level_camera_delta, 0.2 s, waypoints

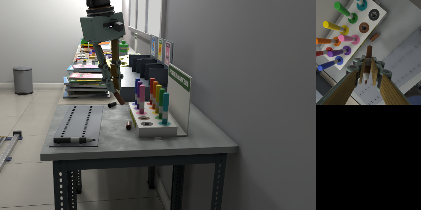R -145 244 1109, 16 98 11, -71 19 -67, 16. Base. Camera 388, 1 27 96, 100 -4 0

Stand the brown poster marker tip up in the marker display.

R522501488514512507484 B500500500
